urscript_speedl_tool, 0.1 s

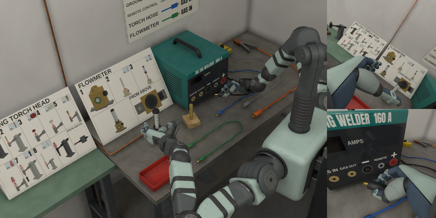R 217 1248 1569, -76 65 -5, 3 11 99, 15, tips 12 26 104, 20 53 105, 6 54 105, -8 36 47. L -76 1026 1129, 15 23 96, 98 -12 -12, 81, tips 13 10 103, 18 -89 104, 3 -89 105, -11 -90 102. Base. Camera 1322, -4 65 76, 100 6 0

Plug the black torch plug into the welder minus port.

speedl(in_tool([0.006, -0.012, 0.018, -0.39, 0.09, 0.60]), a=5) # right
rq_move(254) # right
set_thumb([0.000, 0.000, 0.000]) # right
set_index([0.000, 0.000, 0.000]) # right
set_middle([0.000, 0.000, 0.000]) # right
set_ring([0.000, 0.000, 0.000]) # right
speedl(in_tool([0.000, 0.000, 0.000, 0.00, 0.00, 0.00]), a=5) # left
rq_move(0) # left
set_thumb([0.000, 0.000, 0.000]) # left
set_index([0.000, 0.000, 0.000]) # left
set_middle([0.000, 0.000, 0.000]) # left
set_ring([0.000, 0.000, 0.000]) # left
set_base([0.000, 0.000, 0.00])
